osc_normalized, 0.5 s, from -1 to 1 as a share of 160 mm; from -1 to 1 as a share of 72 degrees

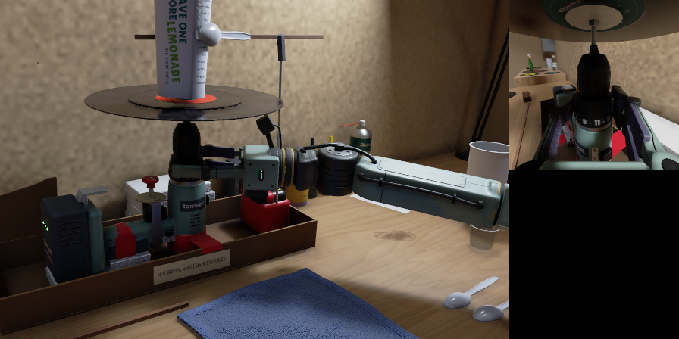R 616 660 162, -21 98 0, 98 21 0, 55. Camera -127 414 412, 94 17 -31, 19 -98 4

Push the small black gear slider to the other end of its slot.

[0.000, 0.000, 0.000, 0.000, 0.000, 0.000, -0.16]
